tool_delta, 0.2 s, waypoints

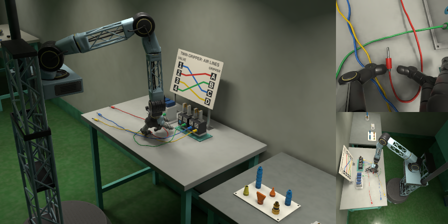R -99 1097 2136, -13 86 50, 87 -14 46, 23, tips 0 -24 158, 30 124 157, 0 22 160, -30 122 159. Base. Camera 1116, 0 41 91, 100 0 0

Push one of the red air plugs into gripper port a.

R497499504501500499499t500500500i500500500m500500500r500503497 B500500500
